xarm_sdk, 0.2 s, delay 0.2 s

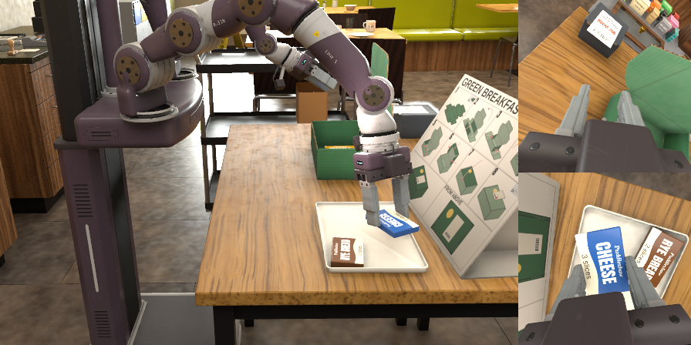R 550 -463 74, 12 -23 -96, -90 -44 -1, 55. L 509 199 167, 83 1 -56, 26 -90 35, 40. Base. Camera 333 -1335 520, -2 92 -38, 100 1 -2
right.set_servo_cartesian([549.5, -463.2, 73.6, -179.5, -15.3, -63.8])
right.set_gripper_position(497)
left.set_servo_cartesian([509.2, 199.4, 166.6, 147.9, -48.5, 40.9])
left.set_gripper_position(364)
base.move(0.0, 0.0, 0.0)

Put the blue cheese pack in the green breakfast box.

right.set_servo_cartesian([533.8, -356.5, 112.6, -179.8, -15.3, -49.6])
right.set_gripper_position(408)
left.set_servo_cartesian([509.1, 200.2, 166.4, 147.9, -48.5, 40.9])
base.move(0.1, 0.0, 0.0)
